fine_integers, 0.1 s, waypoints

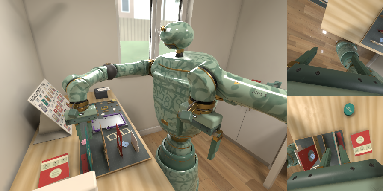R 601 7 178, 2 17 -99, 99 -17 -1, 26. L 336 320 250, -1 0 -100, -1 -100 0, 110. Base. Camera 664 516 555, -52 -76 -39, -83 56 1
60067,729,17814,-23086,-19430,-1846,2624,33593,31977,24980,31388,-126,-145,11000,0,0,0

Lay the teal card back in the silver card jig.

60336,834,17707,-23173,-19321,-1957,2624,33610,31943,25041,31416,-4,-13,11000,-28,-37,-1
